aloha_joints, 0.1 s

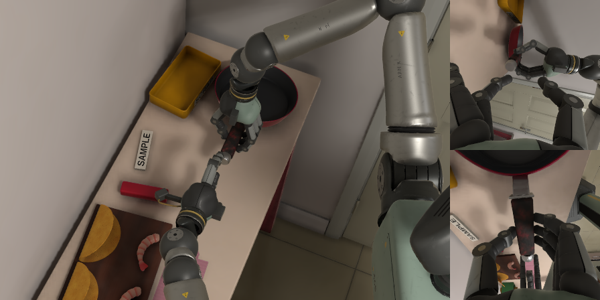R joints -3 125 -16 118 -49 27 -38, 395 -473 961, 5 14 -99, -95 32 -1, 24, tips 0 -21 144, 23 21 146, 0 21 147, -23 21 147. L joints 79 0 -96 78 -12 26 -108, 435 -354 1013, -30 -92 -23, -6 -22 97, 44, tips 0 32 145, 23 -103 129, 0 -30 147, -23 -103 129. Torso joints 694. Base. Camera 487 479 2426, -4 -53 -85, -100 -3 7
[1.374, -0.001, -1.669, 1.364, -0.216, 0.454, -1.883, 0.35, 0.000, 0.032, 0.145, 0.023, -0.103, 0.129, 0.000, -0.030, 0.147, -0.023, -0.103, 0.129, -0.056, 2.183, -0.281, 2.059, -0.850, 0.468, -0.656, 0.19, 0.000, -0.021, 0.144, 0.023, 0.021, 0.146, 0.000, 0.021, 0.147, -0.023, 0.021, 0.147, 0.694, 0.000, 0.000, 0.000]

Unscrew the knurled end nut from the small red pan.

[1.373, 0.000, -1.669, 1.363, -0.216, 0.456, -1.883, 0.35, 0.000, 0.032, 0.145, 0.023, -0.104, 0.129, 0.000, -0.030, 0.147, -0.023, -0.104, 0.129, 0.034, 2.180, -0.346, 2.022, -0.850, 0.560, -0.710, 0.07, 0.000, 0.005, 0.132, 0.023, 0.006, 0.142, 0.000, 0.006, 0.142, -0.023, 0.006, 0.142, 0.694, 0.000, 0.000, 0.000]
